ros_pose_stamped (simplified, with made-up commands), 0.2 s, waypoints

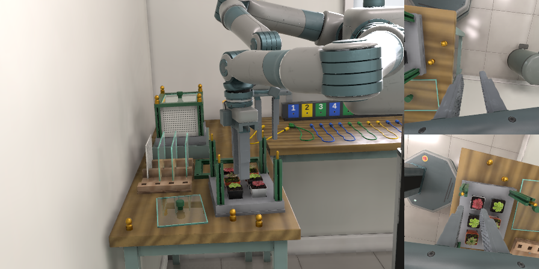R 363 153 223, 1 0 -100, 98 20 1, 33. L 422 388 194, 0 -1 -100, -38 93 -1, 33. Base. Camera 334 1522 586, 15 -96 -25, -99 -14 -5
right_pose: {position: {x: 0.3634, y: 0.1531, z: 0.2227}, orientation: {x: 0.631, y: 0.776, z: 0.003, w: 0.001}}
right_gripper: {position: 0.0328}
left_pose: {position: {x: 0.4216, y: 0.3885, z: 0.1941}, orientation: {x: 0.193, y: -0.981, z: 0.004, w: 0.001}}
left_gripper: {position: 0.0328}
base: {forward: 0.0000, left: 0.0000, turn_left: 0.000}

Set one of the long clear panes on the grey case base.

right_pose: {position: {x: 0.4176, y: 0.1079, z: 0.2258}, orientation: {x: 0.637, y: 0.771, z: 0.002, w: 0.006}}
left_pose: {position: {x: 0.4223, y: 0.3880, z: 0.1940}, orientation: {x: 0.193, y: -0.981, z: 0.003, w: 0.001}}
